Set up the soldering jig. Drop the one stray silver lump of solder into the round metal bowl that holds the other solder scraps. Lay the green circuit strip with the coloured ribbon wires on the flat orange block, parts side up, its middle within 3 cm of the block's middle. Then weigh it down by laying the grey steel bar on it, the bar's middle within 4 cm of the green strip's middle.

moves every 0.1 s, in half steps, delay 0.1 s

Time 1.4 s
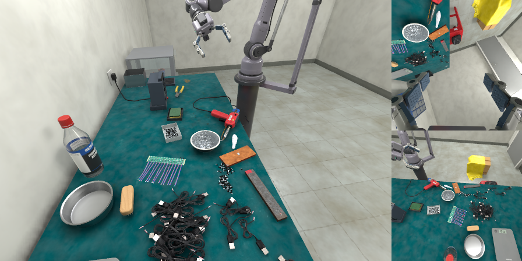C537 R519542441541558430589458517106

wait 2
R500500500489484520500
R500500500471458550500
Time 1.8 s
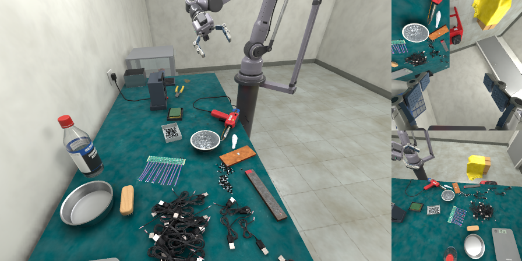C537 R519542441541558430589458517106

R500500500459442570500
R500500500457438575500
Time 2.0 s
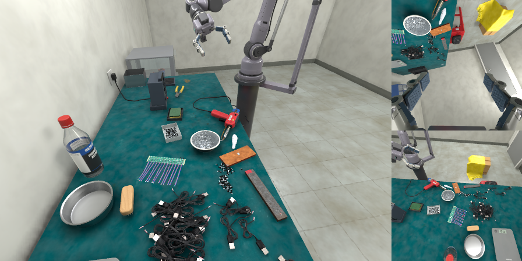C537 R519542441541558430591477534106

R500500500455436577500
R500500500457436575500
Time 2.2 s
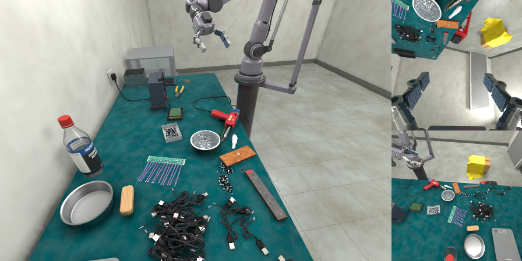C537 R519542441541558430582510556106

R500500500457438575500
R500500500457438575500
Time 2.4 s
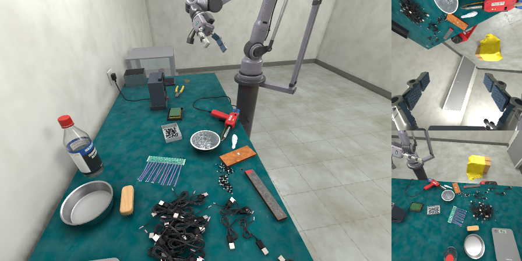C537 R519542441541558430559542569106

R500500500457438575500
R500500500458438577460
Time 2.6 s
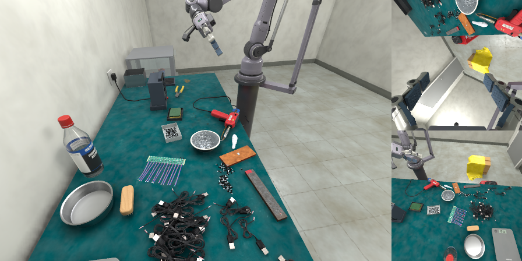C537 R519542441541558430527566570106

R500500500457438575460
R500500500457438575460
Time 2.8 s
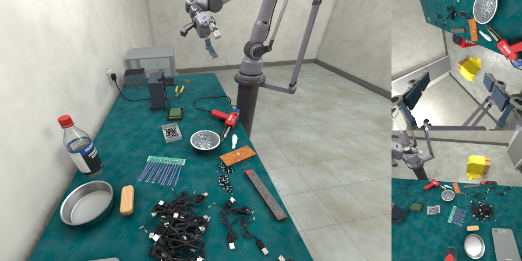C537 R519542441541558430490579560101

R500500500457438575460
R500500500457436575460
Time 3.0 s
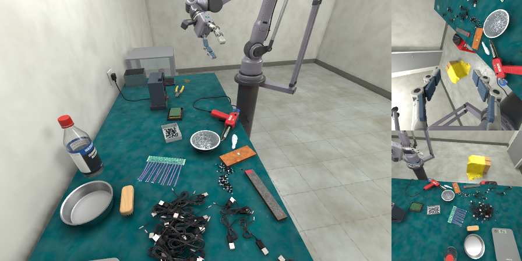C537 R519542441541558430455580540063

R504516484468448561471
R513542462486468537500
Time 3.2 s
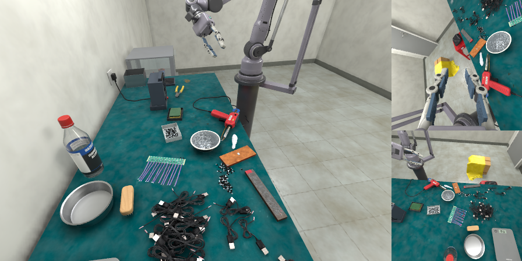C537 R519542441541558430423563507021

R517564443494478523500
R518576433497480520500
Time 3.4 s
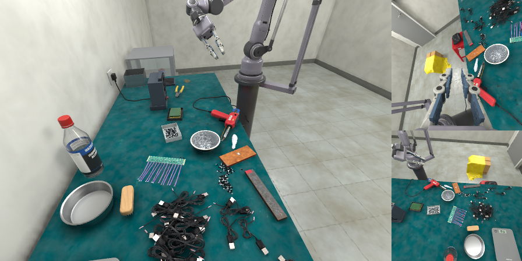C537 R520546437541560431417556498019

R519580429497480523500
R521582428499478524500
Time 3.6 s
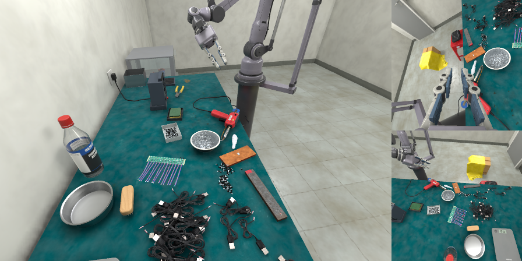C537 R522554430542562434413549491019

R522582429499478524500
R519582429499480521500
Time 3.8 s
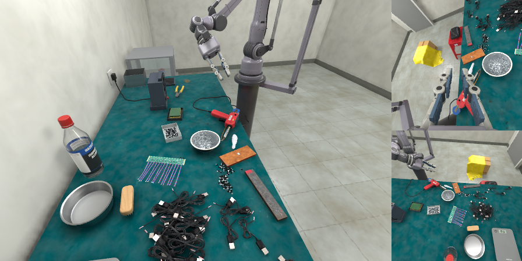C537 R525564421542565437410541482019

R519580429499480521500
R519580429497478523500
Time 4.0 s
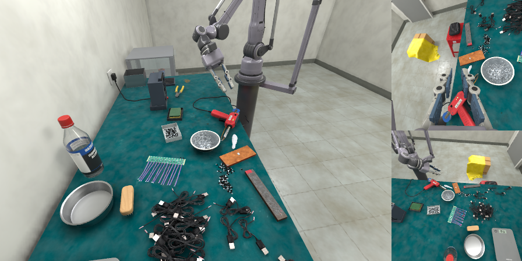C537 R528575411542569441409531473019

R519582429497478523500
R519582429499480524500
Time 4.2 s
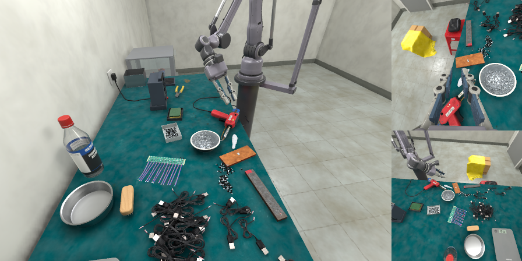C537 R530582405541571443409525466019

R522582429499480524500
R522582429497478523500
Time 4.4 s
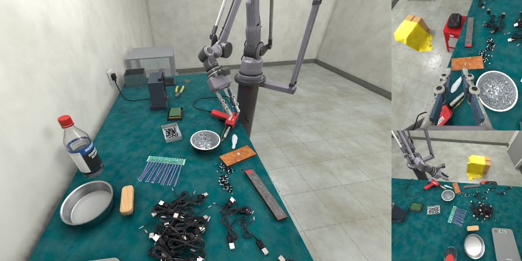C537 R532591398539574445410517459019

R518576433499480521500
R515566442499482518500
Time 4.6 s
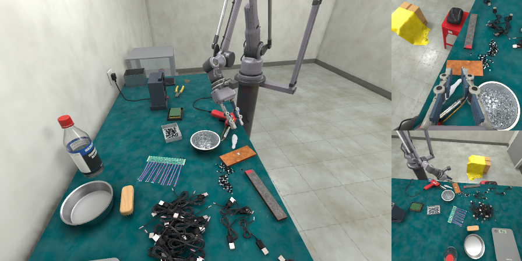C537 R535600389537577448413509451019

R513546462499488513500
R506518486
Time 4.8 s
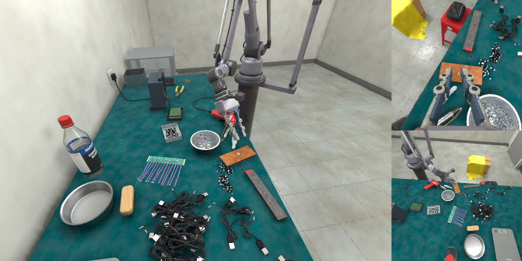C537 R537608383535579450417502445019

hold
R499500501
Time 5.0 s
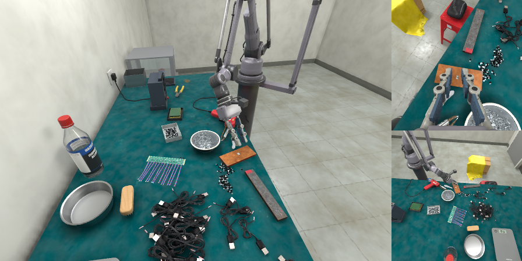C537 R538611381534580450418500443019

hold
hold
R497524497501500501500
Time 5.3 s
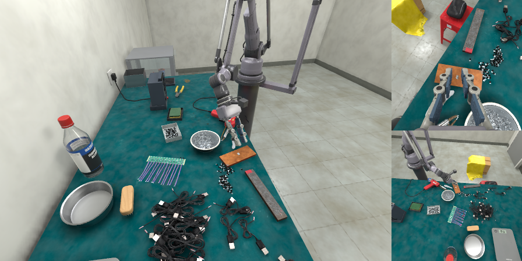C537 R537611381534580450418500443019

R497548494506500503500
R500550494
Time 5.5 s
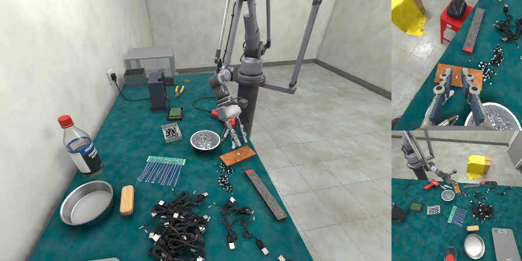C537 R537613381534580450417500444019

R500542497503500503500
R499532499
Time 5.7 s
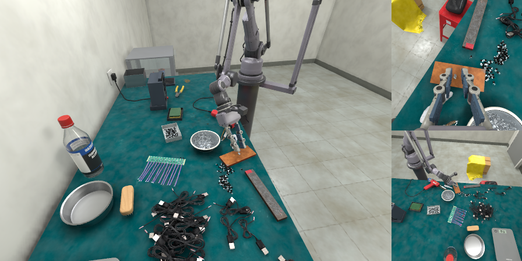C537 R537618380533581452417500444019

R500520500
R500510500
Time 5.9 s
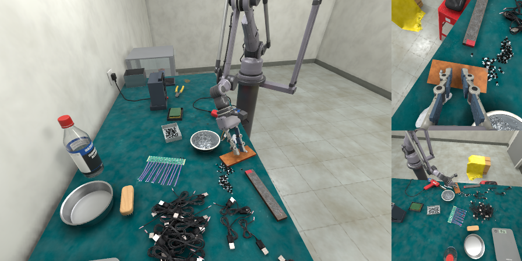C537 R537622380532582452417500444019

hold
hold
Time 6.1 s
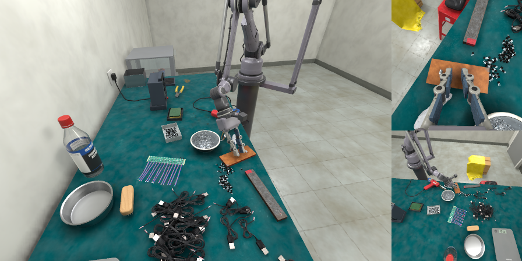C537 R537623380532582452417500444019

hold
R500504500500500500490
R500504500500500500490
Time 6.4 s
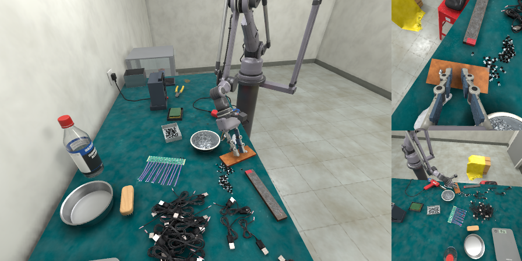C537 R537623380533582452417500444017

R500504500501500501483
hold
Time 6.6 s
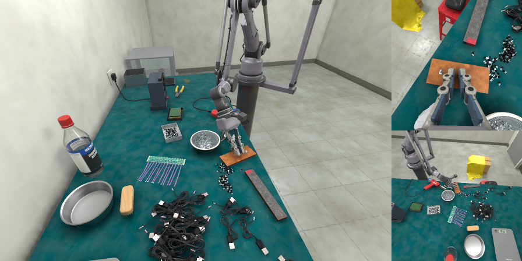C537 R537623380533582452417500444009

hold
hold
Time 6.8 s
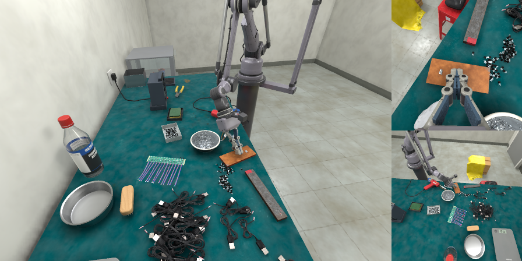C537 R537624380532582453417500444000

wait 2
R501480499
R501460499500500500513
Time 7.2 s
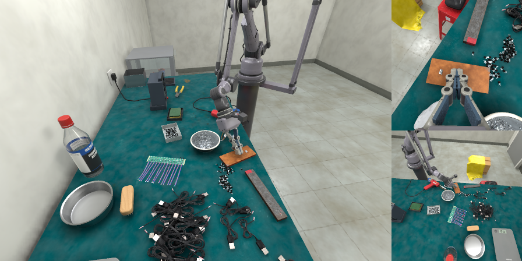C537 R537624380532582453417500444000

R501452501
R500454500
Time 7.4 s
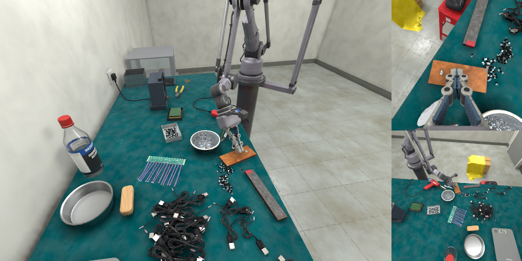C537 R537619380532582453418500443000

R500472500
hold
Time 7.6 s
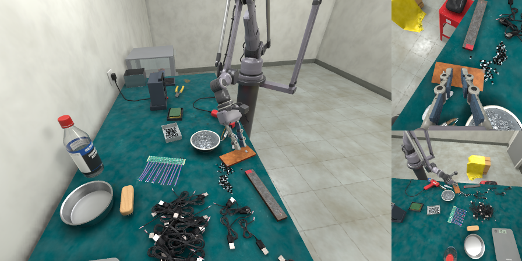C537 R537614380532582453418500443019

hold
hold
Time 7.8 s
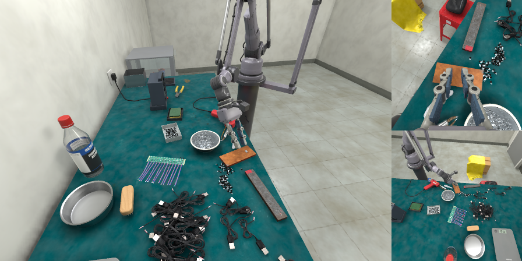C537 R537613380532582453417500444019

R500500500
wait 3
R518500504500490500500
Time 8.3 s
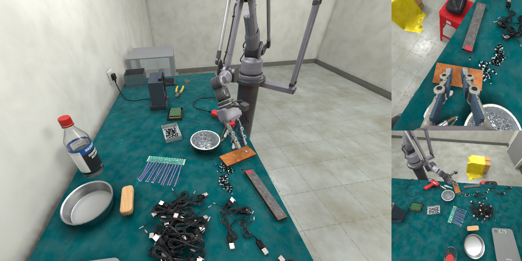C537 R537613380532582453417500444019

R534500508501480501500
R540500511501478501500
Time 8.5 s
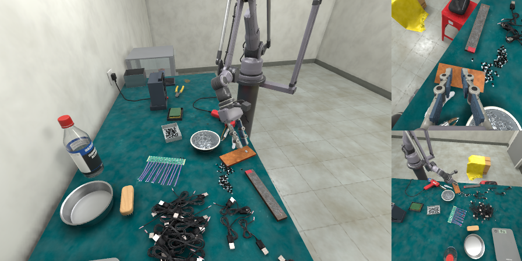C537 R540613381534582455421500439019

R537502511503480500500
R523502508503486500500
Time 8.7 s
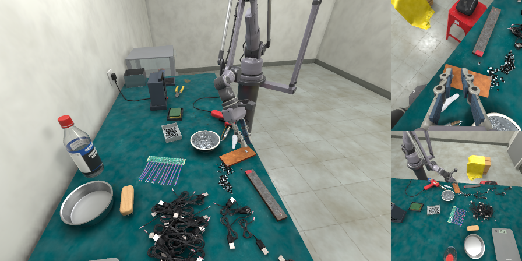C537 R544613382538583458426500433019

R507500501
hold
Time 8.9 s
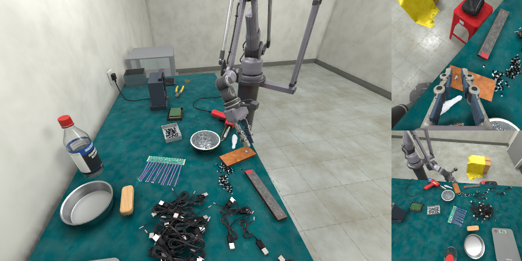C537 R546613383539583460429500430019

R500500500
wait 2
R499512501
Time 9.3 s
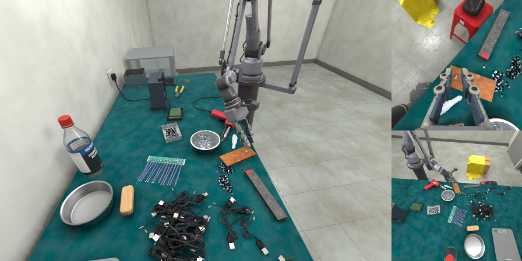C537 R546613382539583460429500430019

R499532501
R499540501
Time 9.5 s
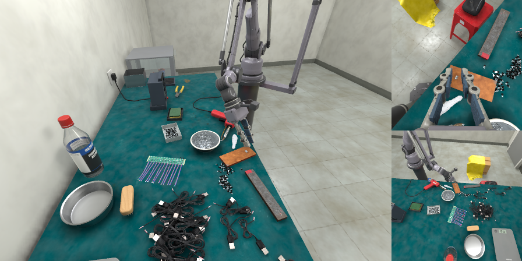C537 R546614383539583460429500430019

R497534500
R497526500500500500500
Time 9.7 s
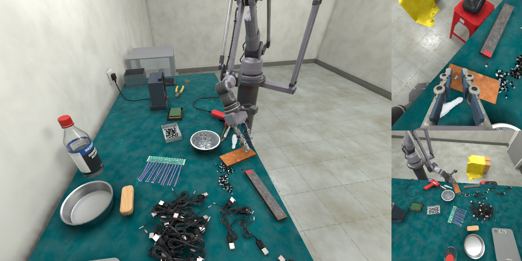C537 R546619383539583460429500430019

R500520500
R501512501
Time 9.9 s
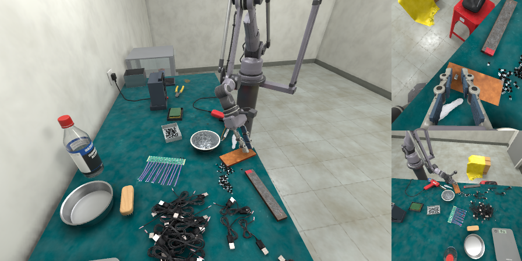C537 R546622383539583460429500430019

hold
R500502500
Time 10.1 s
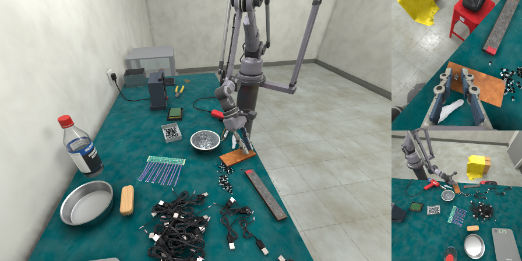C537 R546623383539583460429500430019

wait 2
R500504500
R500504500500500500490
R500504500500500500490
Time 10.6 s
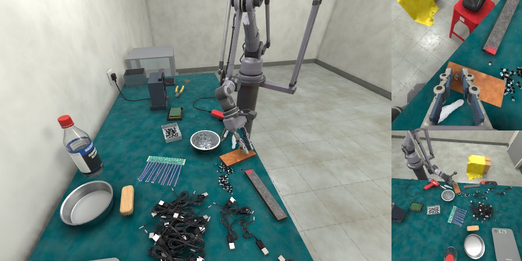C537 R546623383539583460429500430019

R500504500500500500483
hold
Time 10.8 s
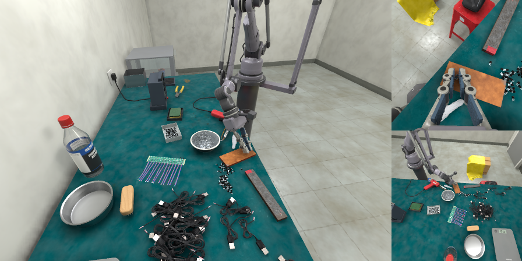C537 R546623383539583460428500430008

hold
hold
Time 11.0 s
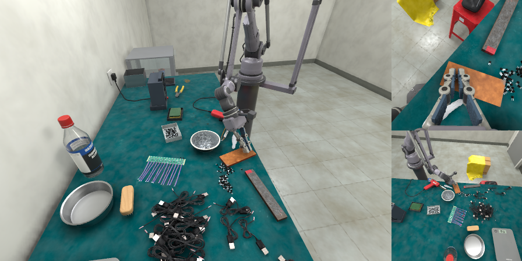C537 R546623383539583460428500430002

hold
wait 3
R500484500501502501500
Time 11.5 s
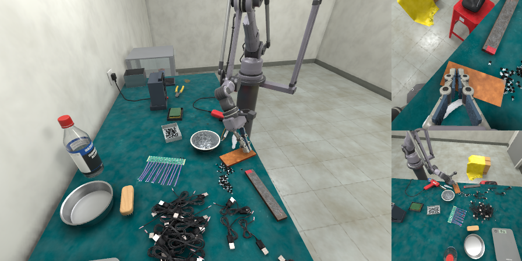C537 R546623383539583459428500430002

R496462501501506501500
R486442503500518500500
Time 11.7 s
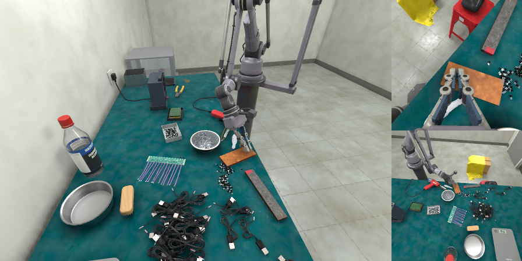C537 R545621383538583460428500431002

R472432506499528499500
R451446513499532499500
